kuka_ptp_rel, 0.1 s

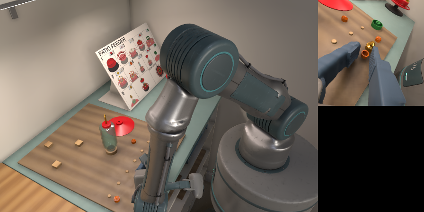R joints -60 46 123 -52 71 -17, 341 171 32, 38 -82 -43, -87 -48 12, 25. Torso joints 180. Base. Camera 64 645 694, 39 -69 -61, -88 -48 -1

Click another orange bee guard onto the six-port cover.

PTP_REL {A1 0.13, A2 -0.07, A3 0.11, A4 -0.14, A5 -0.04, A6 0.03}
